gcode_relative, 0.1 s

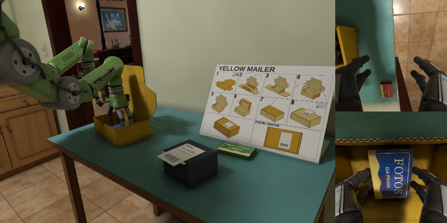R 503 57 38, 0 0 -100, 5 100 0, 89, tips 19 -52 147, 18 53 147, -18 53 147, -18 -52 147. L 516 313 126, 3 0 -100, -3 100 -1, 98, tips 18 58 147, 18 -56 147, -18 -56 147, -18 56 147. Base. Camera 40 -821 388, 61 73 -29, 75 -66 -8

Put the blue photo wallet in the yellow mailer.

T1 G91 G1 X-1.6 Y-5.4 Z18.8 A0.0 B-0.3 C0.3 S99.8
T1 M100 (thumb) 0.0 -2.9 0.0
T1 M100 (index) 0.0 3.3 0.0
T1 M100 (middle) 0.0 3.3 0.0
T1 M100 (ring) 0.0 -3.3 0.0
T2 G91 G1 X15.6 Y17.4 Z-0.5 A-0.2 B0.2 C2.0 S88.6
T2 M100 (thumb) 0.0 -1.0 1.1
T2 M100 (index) 0.0 6.9 0.5
T2 M100 (middle) 0.0 6.9 0.5
T2 M100 (ring) 0.0 -6.9 0.5
